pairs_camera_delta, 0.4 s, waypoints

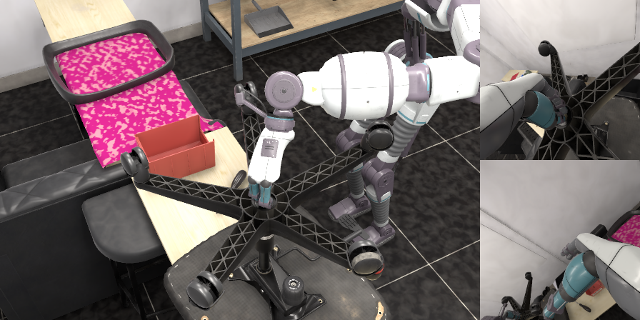R -26 -657 1557, 2 91 -42, -96 14 26, 119, tips 21 -14 152, 30 130 154, 6 130 155. L 56 82 1268, 5 69 72, 24 -71 66, 0, tips 21 -51 153, 33 -64 154, 9 -65 154. Camera 1388, -3 -70 -72

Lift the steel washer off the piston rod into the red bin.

R: position x=+0 y=+1 z=+0 rotation rx=-0.1 ry=-0.2 rz=+0.0 thumb thumb_x=+0 thumb_y=+0 thumb_z=+0 | L: position x=+2 y=-1 z=+0 rotation rx=+0.2 ry=+0.3 rz=-0.3 thumb thumb_x=+1 thumb_y=+5 thumb_z=+0 index index_x=+0 index_y=-6 index_z=+0 middle middle_x=+0 middle_y=-5 middle_z=+0
